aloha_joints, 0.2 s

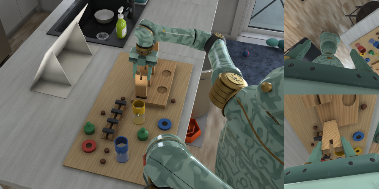R joints 112 122 -91 109 -131 124 -109, 207 -597 1086, 12 9 -99, -80 60 -4, 50. L joints 135 15 -101 81 -92 119 -156, 435 49 1297, 0 0 -100, 0 -100 0, 110. Torso joints 379. Base. Camera 599 312 1983, -28 -64 -71, -92 40 0
[2.362, 0.263, -1.763, 1.415, -1.612, 2.081, -2.723, 1.00, 1.959, 2.128, -1.592, 1.900, -2.289, 2.170, -1.905, 0.45, 0.379, 0.000, 0.000, 0.000]

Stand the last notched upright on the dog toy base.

[2.362, 0.264, -1.763, 1.416, -1.612, 2.081, -2.722, 1.00, 1.967, 2.131, -1.613, 1.903, -2.285, 2.150, -1.893, 0.32, 0.379, 0.000, 0.000, 0.000]
